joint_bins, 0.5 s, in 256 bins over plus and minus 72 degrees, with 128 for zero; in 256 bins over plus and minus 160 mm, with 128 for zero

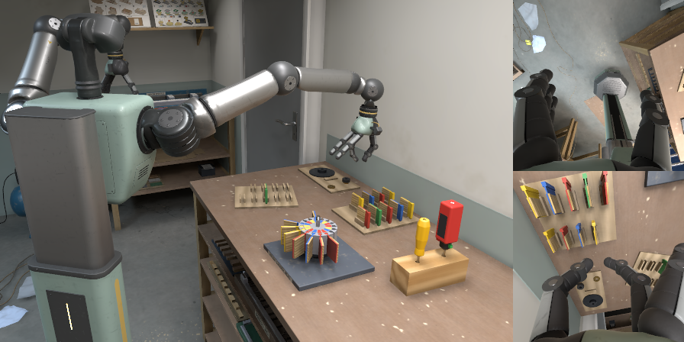R joints -53 135 -15 39 -44 77 -28, 481 -740 212, -3 8 -100, -49 86 8, 15, tips 0 -17 145, 23 103 129, 0 16 147, -23 103 129. L joints 141 12 -144 65 -84 60 -149, 606 239 375, 0 0 -100, 0 -100 0, 126, tips 0 76 145, 23 -74 147, 0 -74 147, -23 -74 147. Torso joints 731. Base. Camera -943 -693 678, 91 21 -35, 22 -98 -1

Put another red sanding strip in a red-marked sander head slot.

139 129 127 139 120 120 124 32 128 128 128 128 128 128 128 128 128 128 128 128 131 134 131 134 128 124 129 255 128 128 128 128 128 128 128 128 128 128 128 128 128 67 50 135
